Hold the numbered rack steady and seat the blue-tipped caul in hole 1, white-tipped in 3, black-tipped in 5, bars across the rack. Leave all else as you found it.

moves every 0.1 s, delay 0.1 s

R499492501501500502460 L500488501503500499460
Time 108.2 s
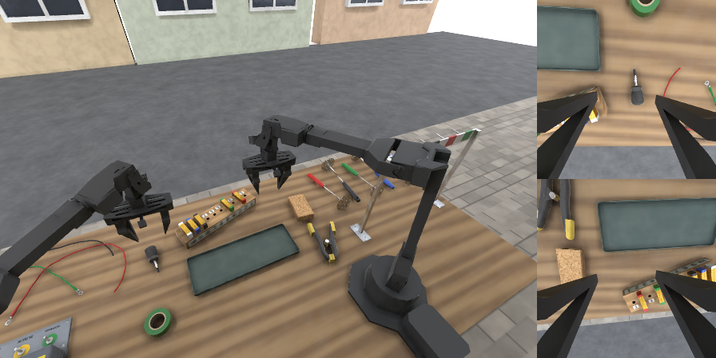C540 R501622384502600499409501458066 L422632349499600498409498459066

R495494501502499502460 L500487503504502498460
R488497500503499503460 L498485505507505496460
R477502500506497504468 L497485510510511492460
R464507498508495506500 L496485516515517488460
R451511497511492507500 L494484523519522485463
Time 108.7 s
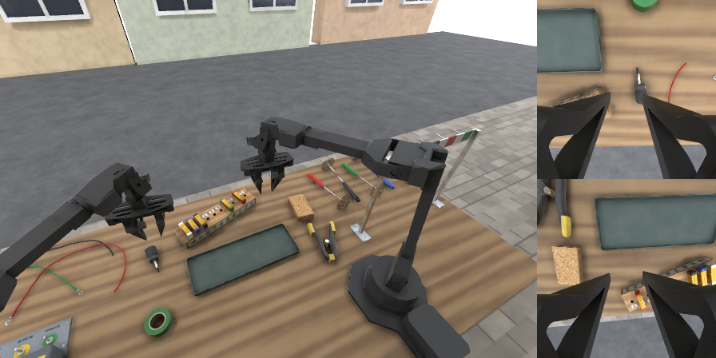C540 R498624385501600501410501457032 L422634350503600501406503467032

R441513497513491509500 L494486527523526483500
R434515497515490510500 L495487529524529481500
R429515496515489511500 L496487530525530480500
R427515496516489511500 L496492531524530480500
R427514496516489511500 L496500531523530480500
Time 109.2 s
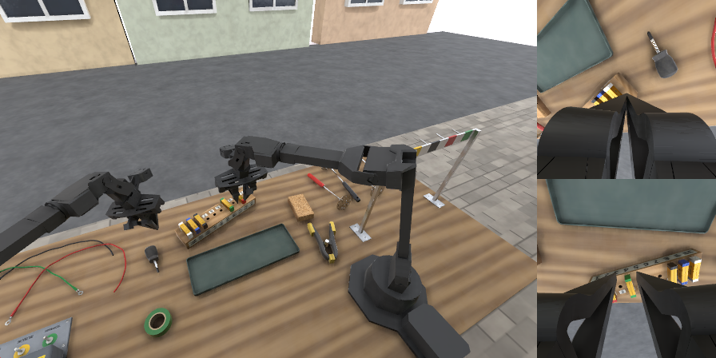C540 R476633383491598517416502446022 L421637360530594519405528512000

R428513497516489511500 L496502532522529480500
R430512497516489511500 L496505532521529480500
R435511498515490511500 L496503530520527481500
R441508498513491510500 L497498529520525481500
R451504498510492509500 L498495523517520484500
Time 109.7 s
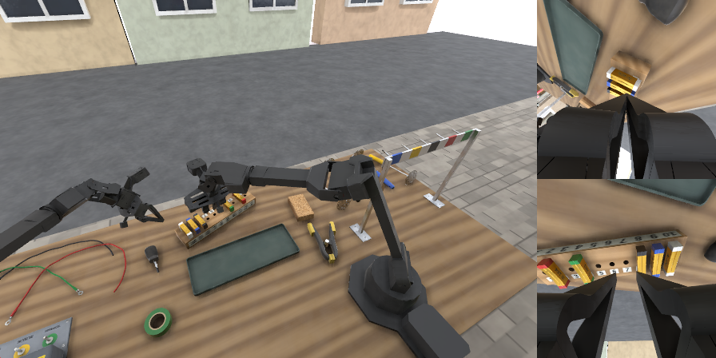C540 R450643382477591533425505434022 L419641371561576523429539559000

R462500499508494507500 L499495518513515488500
R474496499 L500492513509510492500
R483492500504498505500 L501489509507506495500
R489489499 L501488506
hold
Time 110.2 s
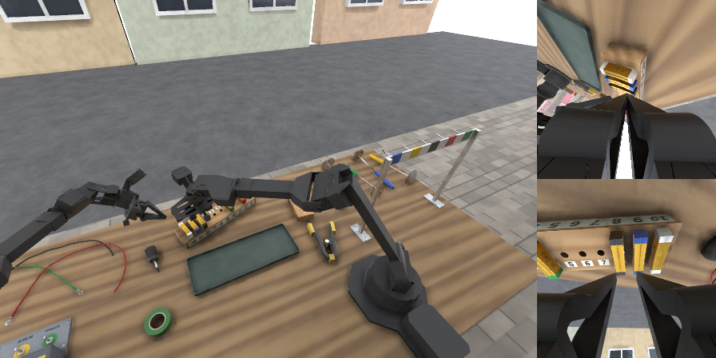C540 R439647381471588538429507430022 L419644376574565519447539575000

L500487505503500498500
hold
hold
R495490498501500503500 L502486503504499499500
R495494496501500502500 L508486501505499499500
R494498494 L514496498505499499500
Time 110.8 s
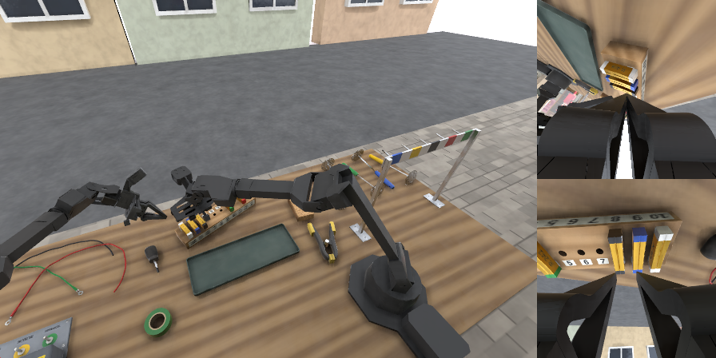C540 R439647381470587539429507430022 L419644376574564518448539576000

R492500493502500503500 L522509495505499499500
R490500492503500504500 L523516494504499499500
R490500491503500504500 L519517496
R491500491503500503500 L509514499503499499500
R492498493 L500514502
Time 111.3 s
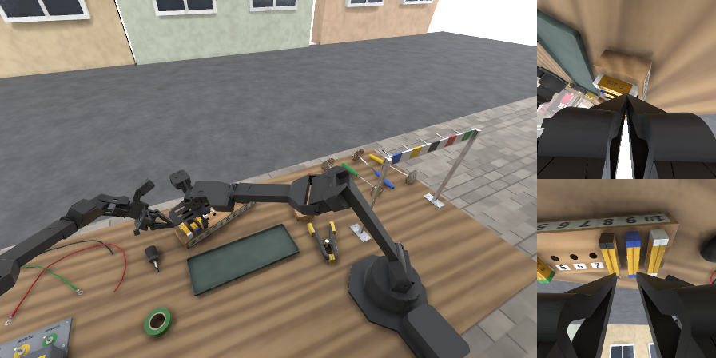C540 R437650380469586541428507431022 L425654374574564521446538575000

R494496495502499503500 L496515502501498500500
R494493497 L495513503
R495492498 L495511502
hold
L494511499
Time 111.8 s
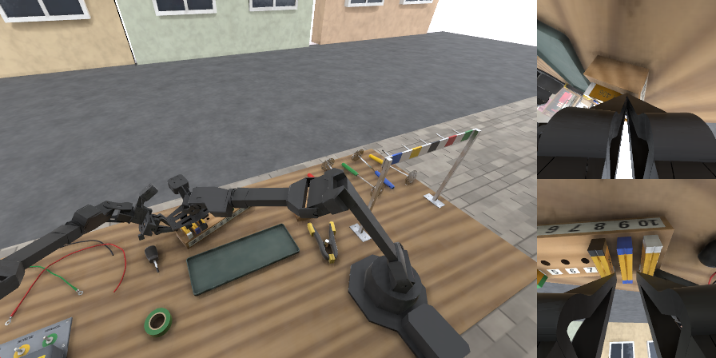C540 R436651378468585542428507431022 L425658375574563523445537575000

hold
hold
R497493500501501502500
R498495503
R497499504
R497501504
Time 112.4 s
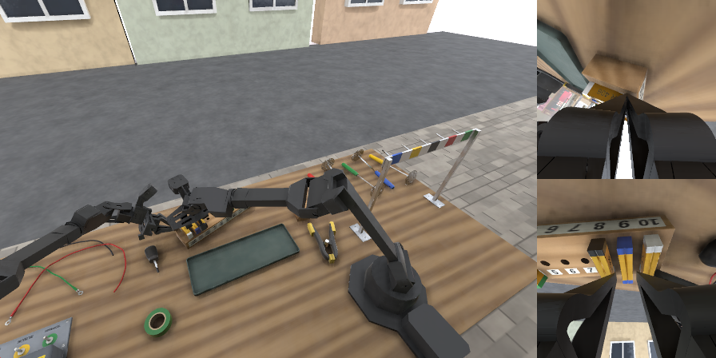C540 R436652379469585542428508431022 L425658375575562524445537575000

R497502504
R497502503
R498501504
R498499504
R498497504
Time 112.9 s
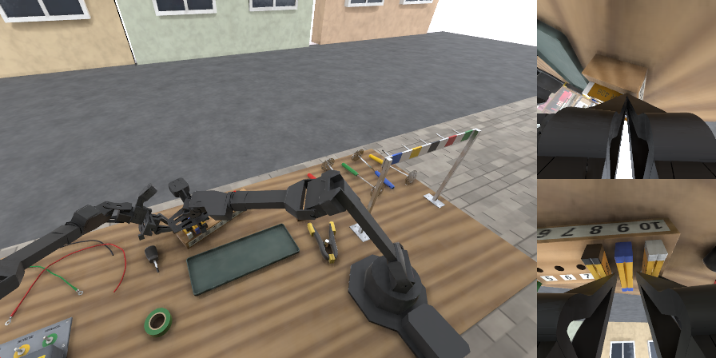C540 R435655379468585542428508431022 L425658375575562524445537575000

R498495504500501502500
hold
hold
R499492504500501503478
hold
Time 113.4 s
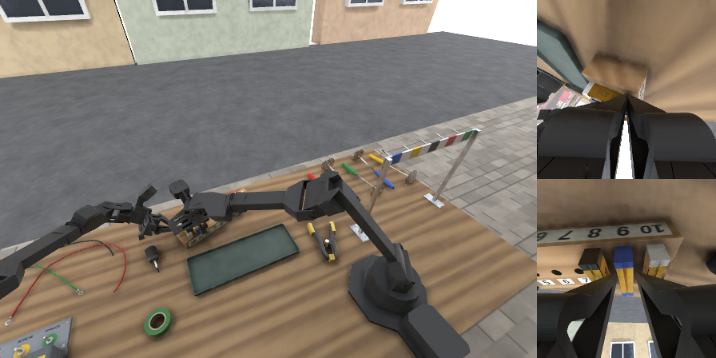C540 R435657379469585542428508431022 L425658375575562524445537575000

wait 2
R498490503
R497476502501500503500
R494454499501500505500
R493435497501499506500
R493422497
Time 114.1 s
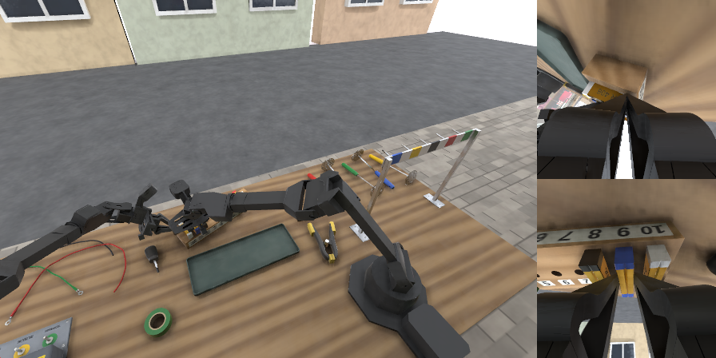C540 R435657379469585542428508431014 L425658375575562524445537575000

R501418503502499507500
R513424513501500506500
R526436527
R538450543501501505500
R548464554
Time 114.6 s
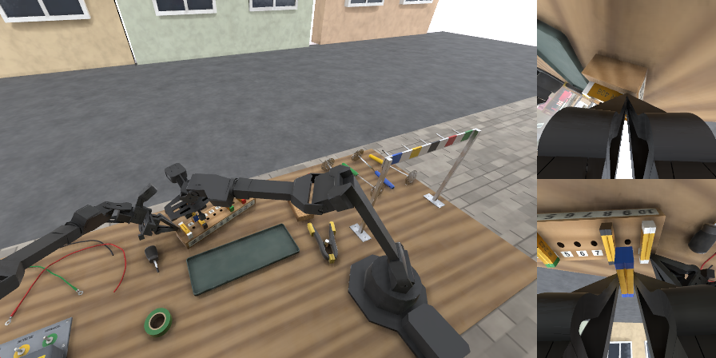C540 R437642379469586541429508430014 L425658375575562524445537575000

R551473557501501505500
R551475554500500505500
R550475550
R548477548501500505500
R546481547
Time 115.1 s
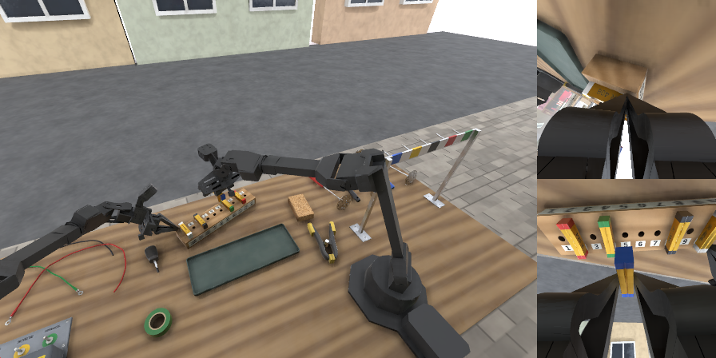C540 R456638398470587540429507430014 L425658375575562524445537575000

R538491540501500504500
R527503530501500503500
R516508518501500503500
R507507510
R502504505501499502500
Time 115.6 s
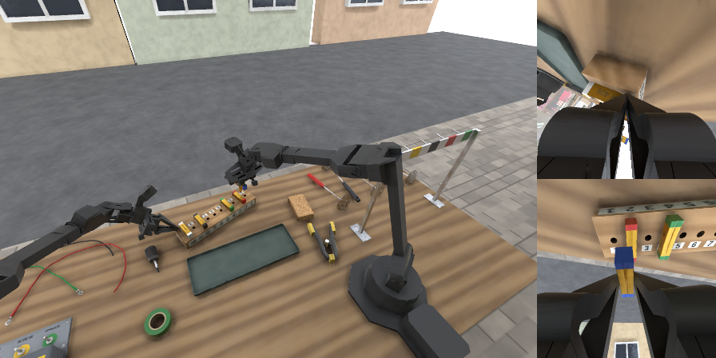C540 R473643414470587538429506430014 L425658375575562524445537575000

R501501505
hold
hold
hold
R499492504
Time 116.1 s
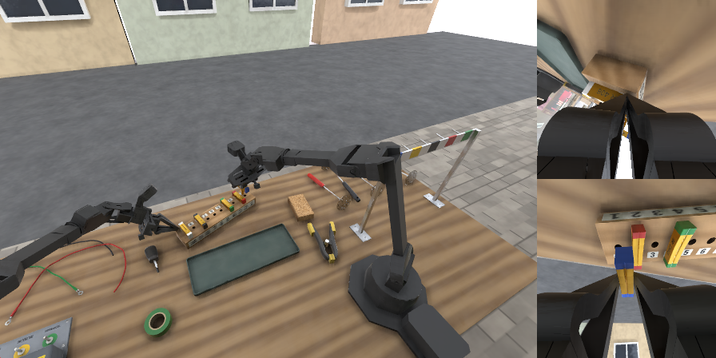C540 R474646415470588537429506430014 L425658375575562524445537575000

R499492504502500502500
R500495506
R503500509
R505503511
R505502511
R503500509
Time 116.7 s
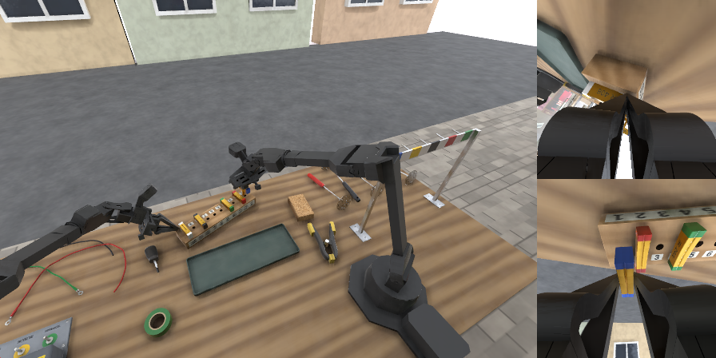C540 R475649416470588538429506430014 L425658375575562524445537575000

R500498506
R499498504
R500498504
R500498504
hold
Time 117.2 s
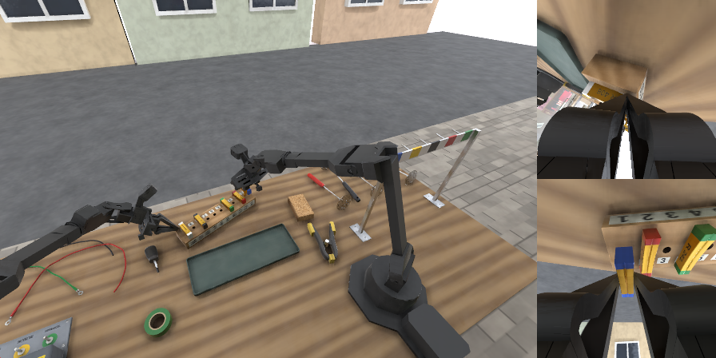C540 R476651417469587538429505430014 L425658375575562524445537575000

hold
hold
R500494504
R497500501502500502500
R495507499503499502500
R495512498
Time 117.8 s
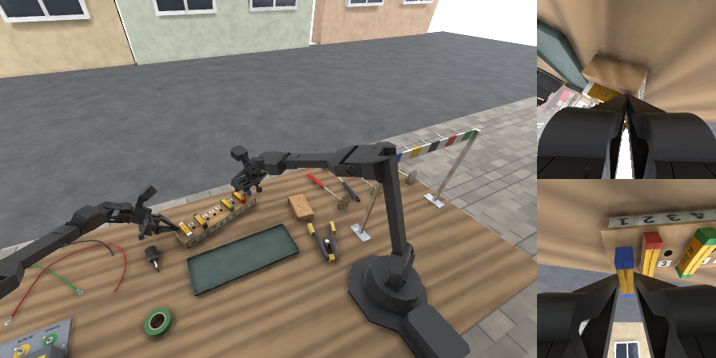C540 R476653417469587538429505430014 L425658375575562524445537575000

R495513499503499501510
R495508499502499501505
hold
hold
R496495500
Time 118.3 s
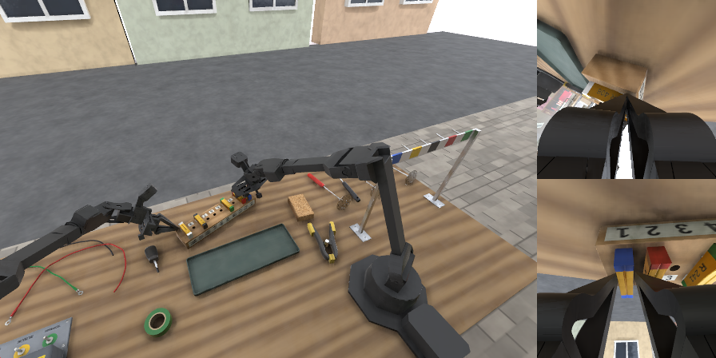C540 R475658417469587539430507429019 L425658375575562524445537575000

R494492501502500502500
R493487502502500503500
R492477502503499504500
R492466503503499505500
R493455504504499505500
R493445504504500506505
R484444495
R473450482
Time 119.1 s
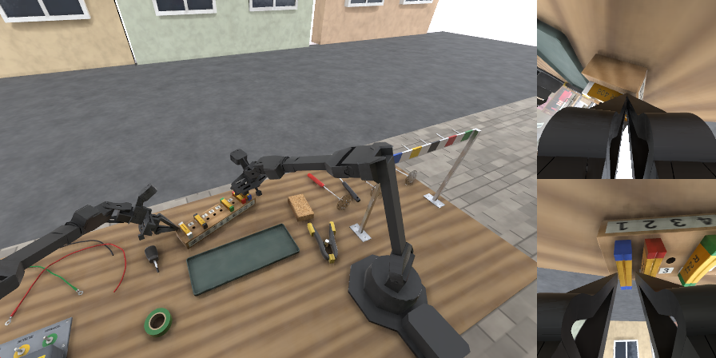C540 R475655417469587539430507429020 L425658375575562524445537575000

R460465467503500504500
R450478455502499503500
R446485450502499503500
R446491449502500502500
R446489450
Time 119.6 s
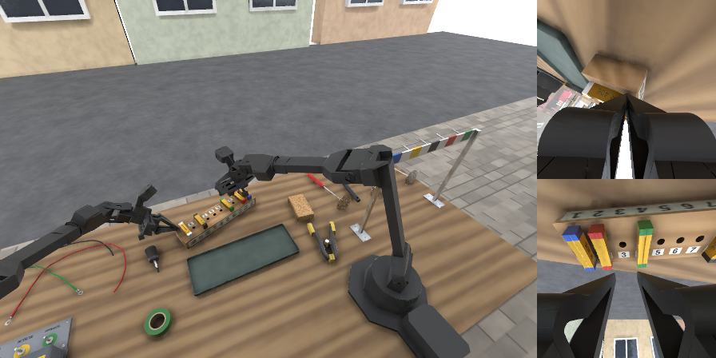C540 R463646405468586540429506430024 L425658375575562524445537575000

R446487450503500503500
R446486450
R447487450502500503500
R449489453
R454492457501501503500
